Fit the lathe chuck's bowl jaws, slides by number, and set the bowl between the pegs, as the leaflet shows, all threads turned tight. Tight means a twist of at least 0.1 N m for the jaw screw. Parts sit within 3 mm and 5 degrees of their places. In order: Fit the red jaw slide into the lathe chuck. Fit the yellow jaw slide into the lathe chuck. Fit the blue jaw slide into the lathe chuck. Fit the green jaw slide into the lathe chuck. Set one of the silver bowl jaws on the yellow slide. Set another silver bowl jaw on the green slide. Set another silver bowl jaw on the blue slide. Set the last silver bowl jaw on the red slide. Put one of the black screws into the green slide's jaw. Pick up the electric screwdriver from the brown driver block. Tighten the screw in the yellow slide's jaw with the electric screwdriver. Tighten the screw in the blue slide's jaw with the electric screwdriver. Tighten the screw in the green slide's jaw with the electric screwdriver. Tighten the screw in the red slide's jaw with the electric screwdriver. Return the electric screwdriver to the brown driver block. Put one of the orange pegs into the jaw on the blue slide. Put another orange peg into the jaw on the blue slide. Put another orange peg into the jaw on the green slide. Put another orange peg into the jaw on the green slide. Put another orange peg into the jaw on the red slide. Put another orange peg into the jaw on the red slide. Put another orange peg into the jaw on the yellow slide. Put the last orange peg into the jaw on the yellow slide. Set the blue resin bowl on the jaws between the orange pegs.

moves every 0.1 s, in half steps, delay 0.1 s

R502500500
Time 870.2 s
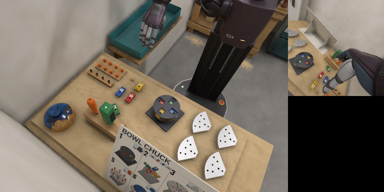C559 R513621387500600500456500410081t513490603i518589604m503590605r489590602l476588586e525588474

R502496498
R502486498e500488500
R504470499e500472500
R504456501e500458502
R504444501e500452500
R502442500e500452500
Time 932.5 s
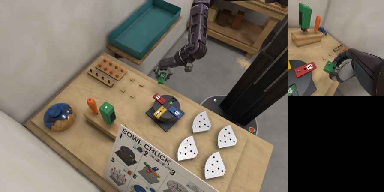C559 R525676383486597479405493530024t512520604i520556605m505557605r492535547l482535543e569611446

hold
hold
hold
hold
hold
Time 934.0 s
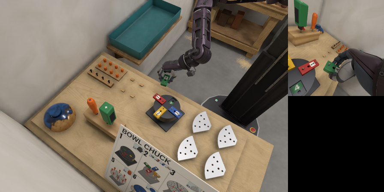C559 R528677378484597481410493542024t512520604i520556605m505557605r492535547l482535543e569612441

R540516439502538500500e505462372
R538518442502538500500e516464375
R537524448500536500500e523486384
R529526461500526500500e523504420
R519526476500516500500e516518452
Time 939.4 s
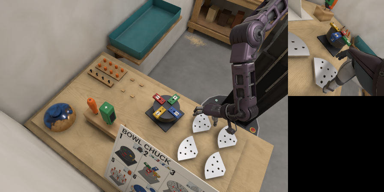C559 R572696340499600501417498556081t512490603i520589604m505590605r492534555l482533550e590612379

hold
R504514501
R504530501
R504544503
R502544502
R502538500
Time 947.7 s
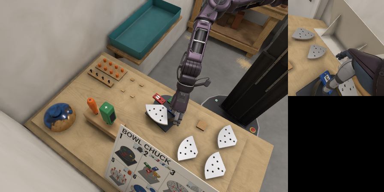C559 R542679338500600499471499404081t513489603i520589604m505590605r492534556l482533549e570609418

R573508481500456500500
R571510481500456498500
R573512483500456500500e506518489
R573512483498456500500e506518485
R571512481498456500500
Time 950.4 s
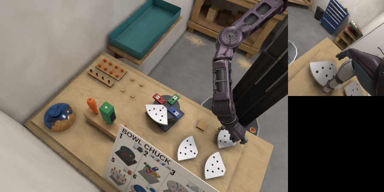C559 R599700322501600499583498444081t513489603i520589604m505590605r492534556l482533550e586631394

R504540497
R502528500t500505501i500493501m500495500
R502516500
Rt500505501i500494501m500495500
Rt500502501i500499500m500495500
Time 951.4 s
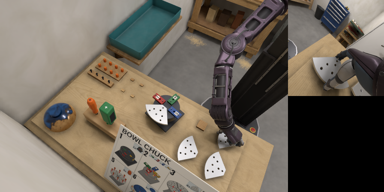C559 R599707322501600499583499444078t513494605i520584605m505585605r492534555l482533549e591636391

Ri499485502m500487500l501500498
Rr500500498
Rr500500498l500500498
R499494504500502500500
R499480510500506500500r500500498l500500498
R489466521500514502500
R481458536500526502500r500500498l500501498e441462563
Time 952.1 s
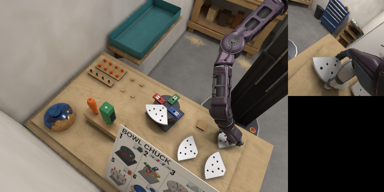C559 R599706322501600499582499443077t513495605i520584605m506584605r492533551l482533545e589636393

R471456549500536500500e438456577
R468458556500540498500e443456583
R467462554498542498500r500501499l500501499e451456578
R467466552500542500500
R463468550500544500500
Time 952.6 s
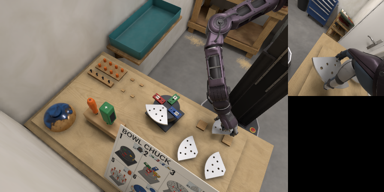C559 R592697333501600499563499423077t513495605i520584605m506584605r492534548l482535543e576626410

R464470548500542500500
R460472545500544498500r500501499
R458472543500542498500
R456472541502544500500
R457474539502542500500
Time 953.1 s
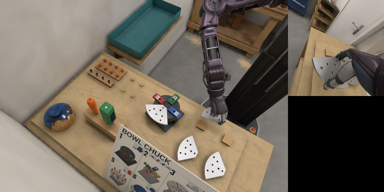C559 R582690345501600498532498405077t513495605i520584605m506584605r492535547l482535543e570615425

R455474536502544500500
R453478534500544500500r499501500
R449478532500544500500
R450478530500542500500
R448478527500542500500
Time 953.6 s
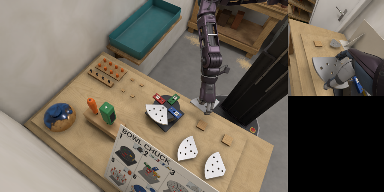C559 R571685354500600499496499400077t513495605i520584605m506584605r491536547l482535543e569612437

R447482523500544500500
R445484521500544500500
R443484521502544500500
R441486519502542500500
R439490516500542500500e500496502
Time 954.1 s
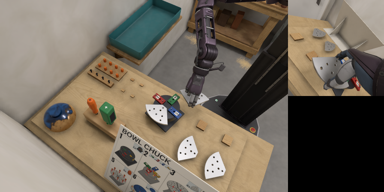C559 R557681360500600499461499408077t513495605i520584605m506584605r491536547l482535543e570612444

R440496514500542502500
R440502510500542502500
R451510508500534500500
R467516504500524500500
R484518502
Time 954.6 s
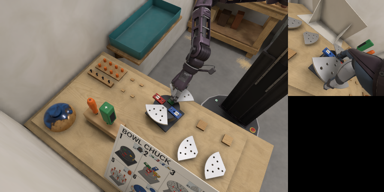C559 R542681363500600499433499426077t513495605i520584605m506584605r491536547l482535543e570613443

R494512501502506502500
R500504500500502502500
hold
hold
hold
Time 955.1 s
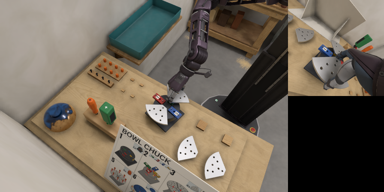C559 R539684364499600499428499430077t513495605i520584605m506584605r491536547l482535543e570615442

R502498500
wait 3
R502502498
R502506498500500498500
R502512498
R502514498
R502510498
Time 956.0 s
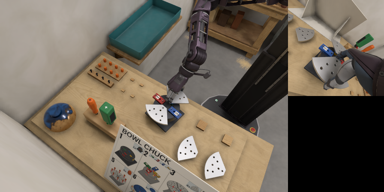C559 R539686364500600499428500430077t513495605i520584605m506584605r491536547l482535543e570615441

hold
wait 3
R504502501
R504506501t500518502i499489502m499490501
R504506501t500506501i500496501m500497500
R502502500t500499500i500501500m500501500
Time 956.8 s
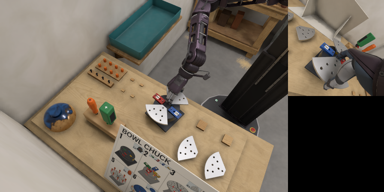C559 R539687363500600499428499430077t513495604i520584605m505584605r491536547l482535543e570617441

Rt500497500i500503500m500503500
R502500500500500500500t500497499i500504499m500504500
hold
Rr500499501l500500501
Rr500499504l500500502
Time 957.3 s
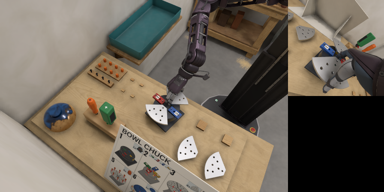C559 R539688363500600499428499430081t513490603i520588604m505588605r491536547l482535543e570617441

Rr500499503l500499503
Rr500499506l501498505
R504496499
R504484499l500500502
R504472501500504500500t500499500m500501500r500500502l500500501
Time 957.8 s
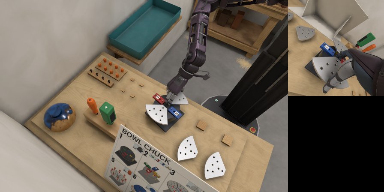C559 R539688363500600499428499430081t512490603i520589604m505589605r491534554l482533548e570617441

R506468501500512500500l500500501
R510472497500520500500
R515474496500528500500
R517476496500536502500
R519478496500540502500e498496486
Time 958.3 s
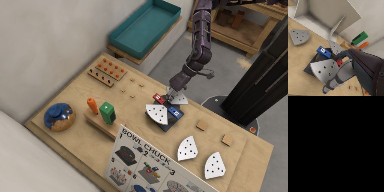C559 R541681363500600499419499442081t512489603i520589604m505590605r491534556l482533549e570615441

R518480498500542502500e497494477
R518482498500540500500e497496473
R519484496500540500500
R519486496500540500500e498494469
R519486496502540500500e497486461
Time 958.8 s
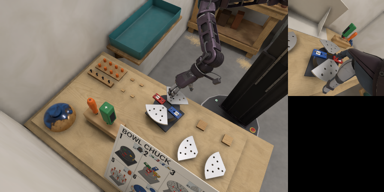C559 R545677363499600499404499472081t512489603i520589604m505590605r491534556l482533549e569615437

R519490496502540500500e497480459
R519494496502538500500e498468457
R514500498500530500500e497462459
R510502499500520500500e498466467
R506504501500510500500
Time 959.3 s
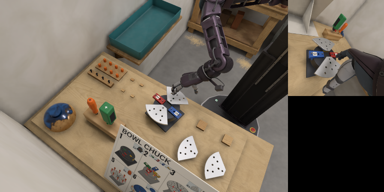C559 R548675362499600499400499500081t512489603i520589604m506590605r491534556l482533549e569609427

hold
hold
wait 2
B504500504
B514498517
B530497535
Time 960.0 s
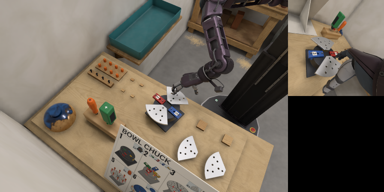C559 R548676362499600499400499504081t512489603i520589604m506590605r491534556l482533549e568607424

B543497551
B552497561
R497504490 B553497563
B548496557
B537497544
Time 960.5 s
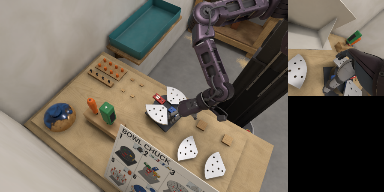C559 R543676325499600499401499486081t512489603i520589604m506590605r491534556l482533549e552607390

B522498527
hold
hold
hold
hold
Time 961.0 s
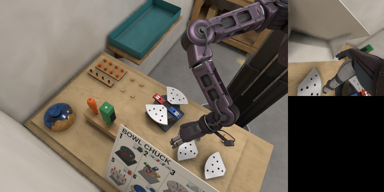C559 R543676307499600499402499478081t512489603i520589604m506590605r491534556l482533549e546607373

hold
hold
hold
hold
R506504503500508500500e503496490
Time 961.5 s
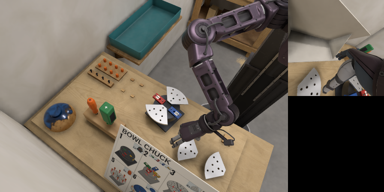C559 R543676307499600499402499478081t512489603i520589604m506590605r491534556l482533549e546607373

R510512501500518500500e509490477
R514520500500528500500e518480458
R518524500500536500500e525476445
R518528502502540502500e530478441
R518530504502542502500e534490440
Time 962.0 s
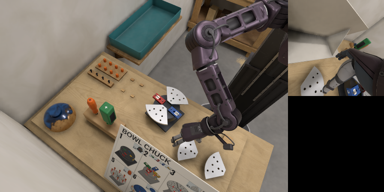C559 R545679307499600499400499494081t512489603i520589604m505590605r491534556l482533549e549604366

R518530504502542500500e533496448
R518530502500542500500
R520532503500542500500e535514452
R520534503500542500500e536512454
R518532502500542502500e536514458
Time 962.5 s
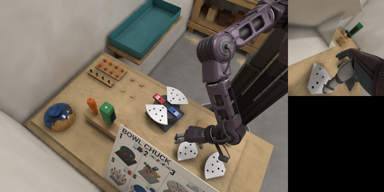C559 R548686308499600500403499525081t512489603i520589604m505590605r491534556l482533549e557604354

R518534502500538500500e530524468
R516532504502530500500e525524477
R510524501500520500500e518518484
R506514503500510500500e512512487
R504506503500504500500e507500493
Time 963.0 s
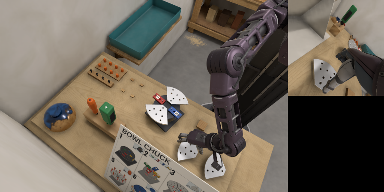C559 R552695308499600501416498554081t512489603i520589604m506590605r491534556l482533549e564609346

R504502501
hold
hold
hold
hold
R504514503
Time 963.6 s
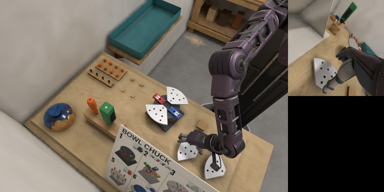C559 R552696308499600501417498556081t512489603i520589604m506590605r491534556l482533549e565609345

R506530501
R506544501
R506544501
R504538501
R504526501t500505501i500493501m500495500l501499501
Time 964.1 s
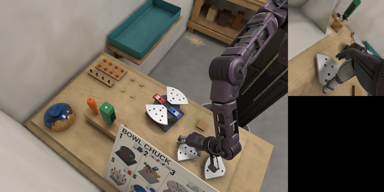C559 R553705309499600501417498556081t512489603i520589604m506590605r491534556l482533549e567615344

R502514500i500492501
Rt500506501i500493501m500495500
R502502500t500502501i500499500m500495500
Rm500495500
R504500501t500508502i500496501m500499500
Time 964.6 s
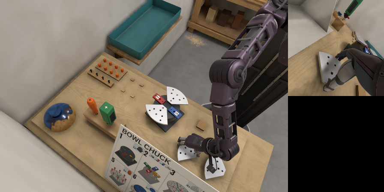C559 R552707308499600501417498556080t512491604i520583605m505584605r491534556l482532550e568618344

Rt501518502i500492501m500496500r500500498l500500498
Rt501526502i499488501m500491500
Rt501527501i499485501m500488500r500500497l501500498
Ri499485502l501500498
Rm500487500r500500498
Rr500500498l500500498
R502488500
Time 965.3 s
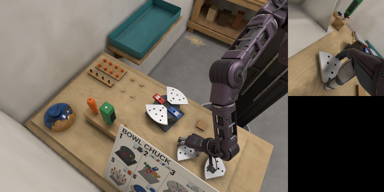C559 R553707308499600501417498556076t513495604i520583605m506584605r491534552l483533547e568618344

R502470502500498500500r500500498l500500498
R499450506500490502500
R499442510500476502500r500500498l500501498e472438516
R496442514500466500500e469432522
R498450518500460500500e471438524
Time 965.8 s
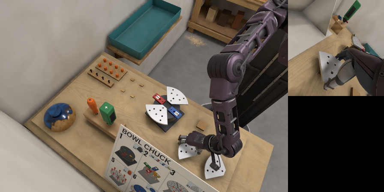C559 R552700309498600501413498550076t513495604i520583605m506584605r492533550l482533545e564611346

R495456520500458500500r500501499l500501499
R495464520500456500500
R494470517502456500500
R496474518502458500500e470472541
R496474518500458500500r500501499l500501499e468484546
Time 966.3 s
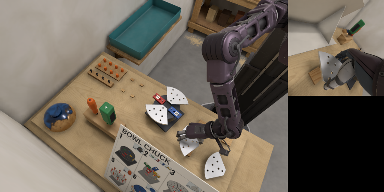C559 R550690314498600500401498517076t513495604i520583605m506584605r492534548l482534543e558598353

R495476520500458500500e462490558
R495478520500456500500e464492560
R495482520500458500500e463500568
R496482518500458500500e464508572
R496482518500458500500e466514578
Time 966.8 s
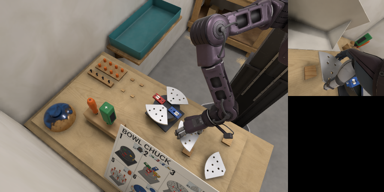C559 R549686318498600500401498484076t513495604i520583605m506584605r492535547l481535542e549596366

R495484520500456500500e469520583
R495486520500456500500e473520585
R495486520498456500500e479524584
R496484518498458500500e483522583
R495486520500458500500e487520581
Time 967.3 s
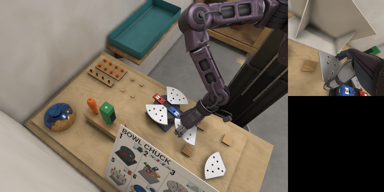C559 R547682322498600499415498447076t513495604i520583605m506584605r492535547l481535542e543600385

R494488517500458500500
R495490520500456500500
R494488517500456500500
R494490517500456500500
R494490517500458500500
